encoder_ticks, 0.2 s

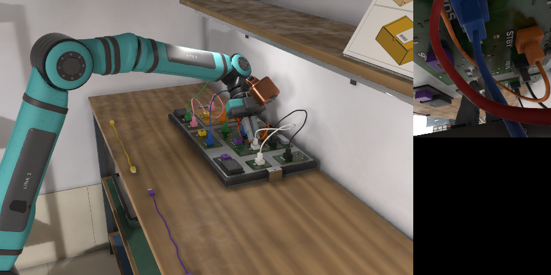R joints 7 22 85 -40 87 113, 803 -229 67, -26 -61 -75, 92 -39 0, 9. Base. Camera -136 -1011 616, 63 66 -41, 72 -69 -1
2123,2297,3016,1596,3043,3338,9,0,0,2048

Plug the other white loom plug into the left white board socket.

2124,2298,3017,1600,3039,3338,0,0,0,2048
